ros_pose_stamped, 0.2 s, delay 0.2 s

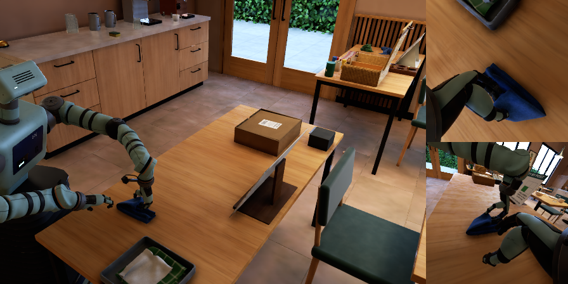R 458 -102 107, -14 49 -86, 91 40 8, 54, tips 8 6 104, 17 76 105, 4 70 105. L 565 7 51, -61 29 -74, -67 32 67, 28, tips 7 -12 104, 18 -56 105, 3 -50 105. Base. Camera 1017 -1014 968, -13 86 -50, 99 16 2
right_pose: {position: {x: 0.4582, y: -0.1017, z: 0.1072}, orientation: {x: -0.518, y: -0.814, z: -0.175, w: 0.196}}
right_gripper: {position: 0.0542}
right_thumb: {thumb_x: 0.0081, thumb_y: 0.0062, thumb_z: 0.1044}
right_index: {index_x: 0.0174, index_y: 0.0763, index_z: 0.1055}
right_middle: {middle_x: 0.0037, middle_y: 0.0696, middle_z: 0.1050}
left_pose: {position: {x: 0.5648, y: 0.0066, z: 0.0506}, orientation: {x: 0.499, y: -0.788, z: -0.304, w: 0.194}}
left_gripper: {position: 0.0282}
left_thumb: {thumb_x: 0.0072, thumb_y: -0.0122, thumb_z: 0.1039}
left_index: {index_x: 0.0175, index_y: -0.0562, index_z: 0.1050}
left_middle: {middle_x: 0.0033, middle_y: -0.0497, middle_z: 0.1051}
base: {forward: 0.0000, left: 0.0000, turn_left: 0.000}

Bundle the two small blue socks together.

right_gripper: {position: 0.0541}
right_thumb: {thumb_x: 0.0082, thumb_y: 0.0056, thumb_z: 0.1038}
right_middle: {middle_x: 0.0038, middle_y: 0.0698, middle_z: 0.1050}
left_pose: {position: {x: 0.5794, y: -0.0004, z: 0.0634}, orientation: {x: 0.512, y: -0.799, z: -0.267, w: 0.168}}
left_gripper: {position: 0.0284}
left_thumb: {thumb_x: 0.0071, thumb_y: -0.0120, thumb_z: 0.1042}
left_index: {index_x: 0.0175, index_y: -0.0563, index_z: 0.1050}
left_middle: {middle_x: 0.0033, middle_y: -0.0497, middle_z: 0.1050}
base: {forward: 0.0001, left: 0.0002, turn_left: 0.000}
